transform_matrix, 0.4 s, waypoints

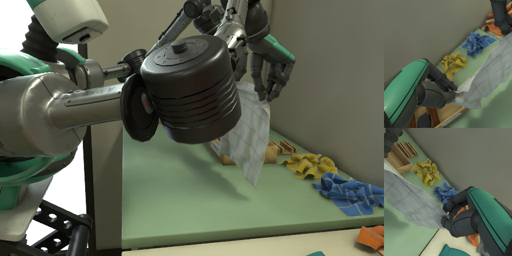R 573 -53 274, -1 -1 -100, 95 30 -1, 0, tips 17 42 123, 25 57 125, 6 55 124, -10 43 56, -22 42 51. L 560 132 284, 0 -1 -100, -99 13 -1, 0, tips 14 -39 125, 25 -48 125, 5 -49 125, -10 -43 56, -22 -41 51. Base. Camera 261 -688 377, 22 94 -26, 98 -21 4
right matrix: -0.297 0.955 -0.011 0.573 0.955 0.297 -0.008 -0.053 -0.005 -0.013 -1.000 0.274; gripper: 0.000; thumb: 0.017 0.042 0.123; index: 0.025 0.057 0.125; middle: 0.006 0.055 0.124; ring: -0.010 0.043 0.056; little: -0.022 0.042 0.051
left matrix: -0.130 -0.992 0.005 0.560 -0.992 0.130 -0.006 0.132 0.005 -0.005 -1.000 0.284; gripper: 0.000; thumb: 0.014 -0.039 0.125; index: 0.025 -0.048 0.125; middle: 0.005 -0.049 0.125; ring: -0.010 -0.043 0.056; little: -0.022 -0.041 0.051
base: 0.000 0.000 0.000

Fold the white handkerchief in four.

right matrix: -0.286 0.958 -0.012 0.573 0.958 0.286 -0.014 -0.054 -0.010 -0.016 -1.000 0.273; thumb: 0.017 0.052 0.118; index: 0.023 0.049 0.122; middle: 0.006 0.050 0.122; ring: -0.010 0.042 0.057; little: -0.022 0.042 0.052
left matrix: -0.130 -0.991 0.005 0.561 -0.991 0.130 -0.003 0.134 0.002 -0.005 -1.000 0.284; thumb: 0.017 -0.057 0.118; index: 0.021 -0.038 0.121; middle: 0.005 -0.042 0.121; little: -0.021 -0.041 0.052
